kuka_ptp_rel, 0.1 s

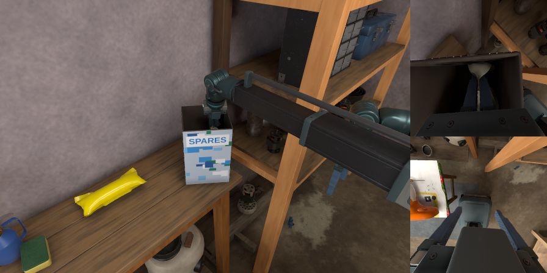R joints -22 3 15 0 -90 22, 441 -25 158, 0 0 -100, 0 -100 0, 80. L joints -5 182 218 10 -75 146, 905 41 170, 24 -18 -95, -62 -78 -1, 4. Torso joints 726. Camera 306 662 748, 58 -56 -58, -70 -72 0

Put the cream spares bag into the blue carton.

L: PTP_REL {A1 -0.03, A2 2.0, A3 2.0, A4 -1.00, A5 -0.35, A6 0.07}
L: GRIP(43.7)
